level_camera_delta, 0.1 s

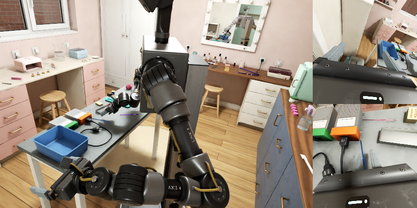R -321 755 1231, -72 68 15, 21 0 98, 30. L -279 497 434, -87 31 38, 37 -9 93, 110. Base. Camera 811, 4 46 88, 100 -8 0

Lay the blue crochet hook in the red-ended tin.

R492515499500500500500 L500500500500500500500 B500500500
